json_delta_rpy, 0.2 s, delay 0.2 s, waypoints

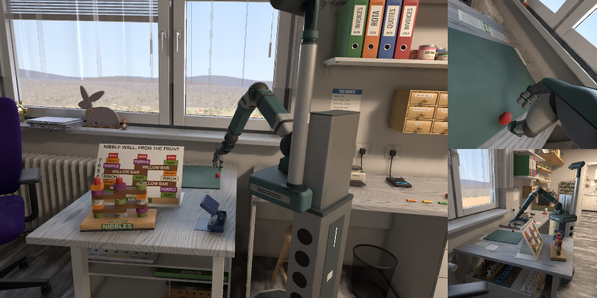R 661 -153 824, 0 0 -100, 96 -27 0, 39, tips 15 20 125, 24 74 126, 6 73 125. Base. Camera -547 1021 1341, 69 -69 -23, -70 -71 4

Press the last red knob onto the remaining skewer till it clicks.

{"arm": {"position": {"x": 0.3, "y": -1.0, "z": -7.1}, "rotation": {"roll": 0.1, "pitch": 0.1, "yaw": 0.4}, "grip": 0.41, "thumb": {"thumb_x": 0.1, "thumb_y": 0.1, "thumb_z": 0.0}, "index": {"index_x": 0.1, "index_y": 0.7, "index_z": 0.2}, "middle": {"middle_x": 0.0, "middle_y": -0.1, "middle_z": 0.0}}, "base": {"forward": 0.3, "left": 0.0, "turn_left": 0.0}}
